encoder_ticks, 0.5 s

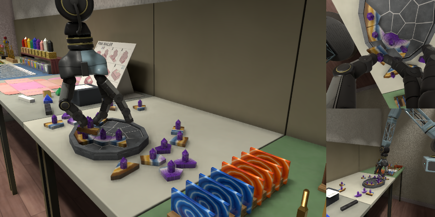R joints -3 37 -10 128 23 14 -4, 568 -52 954, 4 -2 -100, 92 -39 5, 10, tips 0 -18 175, 30 99 175, 0 14 178, -30 96 176. Torso joints 646. Base. Camera 279 -646 1171, 65 70 -29, 74 -68 1
2009,2468,1931,3501,2308,2211,2003,10,0,-18,175,30,99,175,0,14,178,-30,96,176,646,0,0,2048

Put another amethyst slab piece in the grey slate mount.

2000,2507,1927,3493,2353,2189,2060,0,0,-5,170,30,99,175,0,-7,168,-30,95,176,646,0,0,2048
